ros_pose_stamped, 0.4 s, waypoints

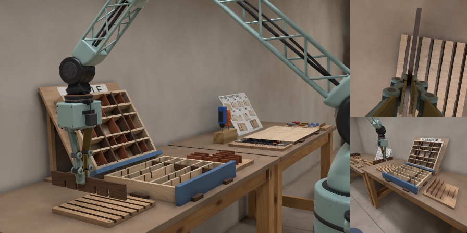R 819 227 133, 0 0 -100, 2 -100 0, 8. Camera -177 1108 477, 58 -81 -12, -82 -58 -2
pose: {position: {x: 0.8190, y: 0.2269, z: 0.1328}, orientation: {x: 1.000, y: 0.011, z: 0.002, w: 0.001}}
gripper: {position: 0.0076}

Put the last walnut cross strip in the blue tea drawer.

pose: {position: {x: 0.8168, y: 0.0634, z: 0.1346}, orientation: {x: 1.000, y: 0.011, z: 0.000, w: 0.000}}
gripper: {position: 0.0000}
